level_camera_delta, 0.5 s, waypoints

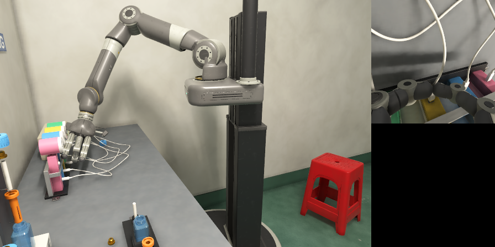R -460 419 942, -18 85 -49, 35 -41 -84, 0, tips 0 -13 158, 30 126 155, 0 9 160, -30 126 155. Base. Camera 462, -1 28 96, 100 4 0

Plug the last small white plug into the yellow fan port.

R493497496497500501500t500503498i500500500m500495498r500499501 B500500500
